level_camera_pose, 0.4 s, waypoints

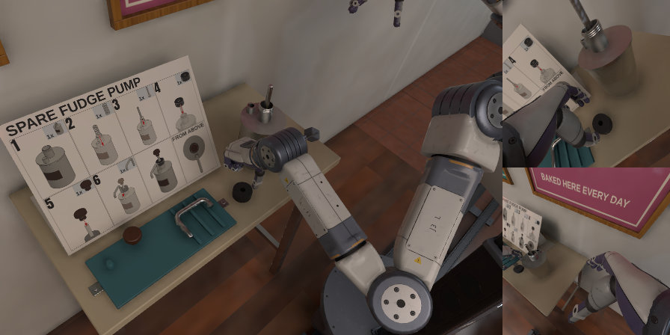R 368 440 901, -19 89 -42, -83 8 55, 96, tips 15 -12 123, 21 106 124, 4 106 125, -13 107 122, -28 104 102. L 81 710 582, 1 100 1, 58 1 -81, 64, tips 15 -7 124, 24 -86 126, 6 -86 125, -10 -40 66, -22 -39 60. Base. Camera 796, 10 76 64, 99 -13 0
R592610475481589458417508555096t500500500i500500500m500500500r500500500l500500500 L520677395501600501558501419064t500500500i500500500m500500500r500500500l500500500 B500500500

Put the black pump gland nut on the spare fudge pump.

L520694395500600500568500427064
